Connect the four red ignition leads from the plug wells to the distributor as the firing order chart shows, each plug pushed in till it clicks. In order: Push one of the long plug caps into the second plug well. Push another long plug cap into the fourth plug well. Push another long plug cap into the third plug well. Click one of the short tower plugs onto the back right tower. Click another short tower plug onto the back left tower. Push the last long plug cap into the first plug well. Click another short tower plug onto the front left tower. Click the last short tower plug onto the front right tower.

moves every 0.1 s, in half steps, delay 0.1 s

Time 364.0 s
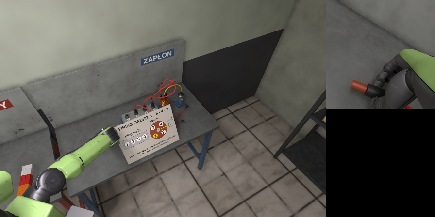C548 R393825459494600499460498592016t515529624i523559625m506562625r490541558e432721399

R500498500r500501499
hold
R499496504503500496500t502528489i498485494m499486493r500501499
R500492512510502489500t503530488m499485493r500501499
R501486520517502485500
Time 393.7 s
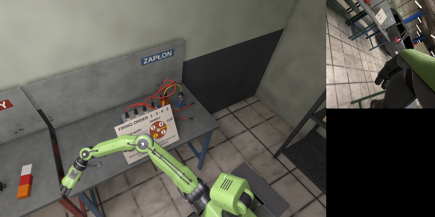C548 R382765348449585488475472407028t515525624i523568625m506569625r490540566e478720387

B442497537
B444498535
B447498532
B451498531
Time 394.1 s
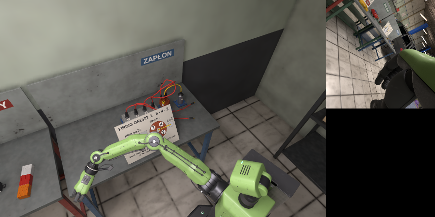C548 R399765341451586482486472405028t515525624i523568625m506569625r490540566e490720391

B455498528
R497502499 B459498525
B463499522
B467499518
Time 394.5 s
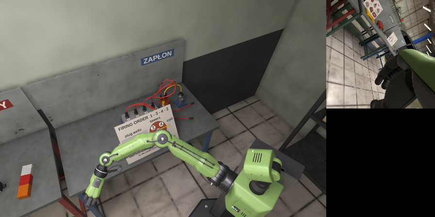C548 R414765335453586477496472404028t515525624i523568625m506569625r490540566e502720395

R498500501 B471499516
B476499513
B480500509
B485500507
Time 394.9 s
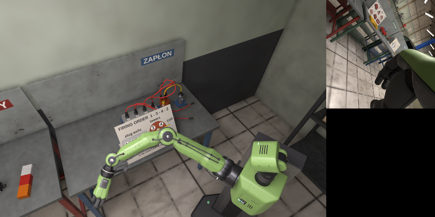C548 R422765334454586475500472404028t515525624i523568625m506569625r490540566e507720398

B490500506
B495500504
hold
hold
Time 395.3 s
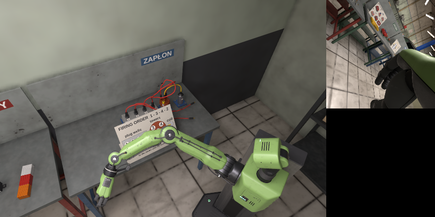C548 R424765335455585475501472404028t515525624i523568625m506569625r490540566e508720400

R500500500
hold
hold
hold
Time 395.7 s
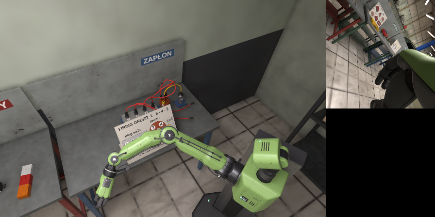C548 R424765335455586475501472404028t515525624i523568625m506569625r490540566e508720399

hold
hold
hold
B499500500
B495500500
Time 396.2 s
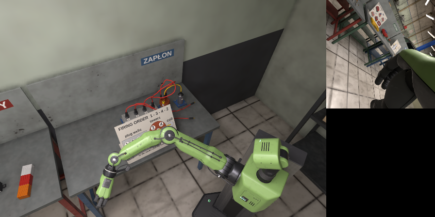C548 R424765334455586475501472404028t515525624i523568625m506569625r490540566e508720399

B489500500
B483500500
B477500500
B472500499
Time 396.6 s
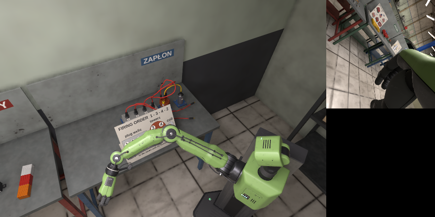C548 R428766337455586475502472404028t515525624i523568625m506569625r490540566e510720402

B467500499
B461500500
B455500501
B451500502
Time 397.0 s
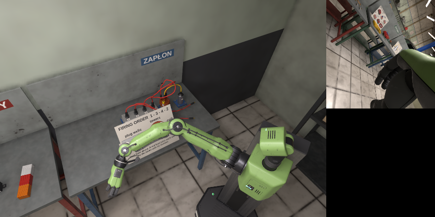C548 R437766348455586474502472404028t515525624i523568625m506569625r490540566e519720413

B447500503
B443500504
B440500504
B436500504
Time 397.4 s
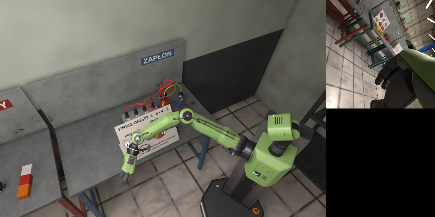C548 R454766368455586474504472404028t515525624i523568625m506569625r490540566e536720435

B433500505
B431500505
B430500505
B429500505
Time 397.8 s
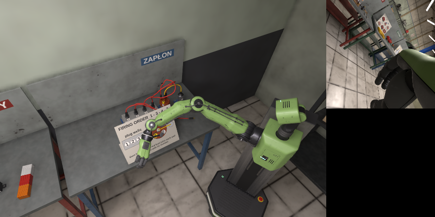C548 R470765387456586473505472404028t515525624i523568625m506569625r490540566e549720452

B427500506
B427500506
B427500506
B429500506
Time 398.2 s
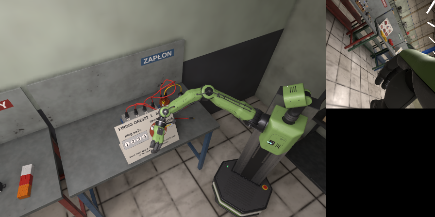C548 R492765413456585472506472404028t515525624i523568625m506569625r490540566e572720482

B430500506
B431500505
B433500505
B436500505
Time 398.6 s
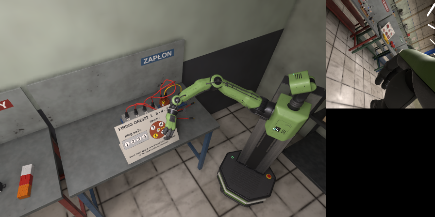C548 R510765435457585472508472404028t515525624i523568625m506569625r490540566e589720505

B439500505
B442500505
B446500504
B451500504
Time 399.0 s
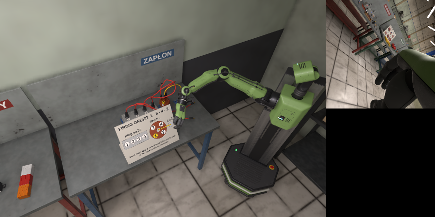C548 R523765452457585471509472404028t515525624i523568625m506569625r490540566e600720521

B455500504
B460500503
B465500502
B471500502
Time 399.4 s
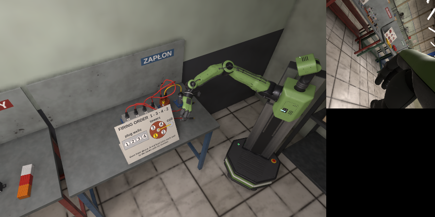C548 R534765466457585471510472404028t515525624i523568625m506569625r490540566e610720536

B477500502
B482500501
B488500501
B494500501
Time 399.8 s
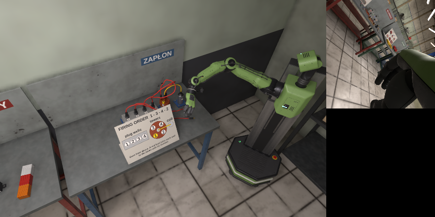C548 R540765474457585471510472404028t515525624i523568625m506569625r490540566e617720546

hold
hold
hold
hold
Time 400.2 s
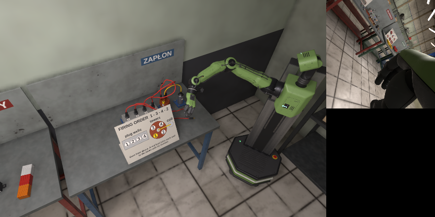C548 R540766473457586471510472404028t515525624i523568625m506569625r490540566e617720546

R503500503
R507512515502494493500
R512526532504490484500
R518544553505486475500
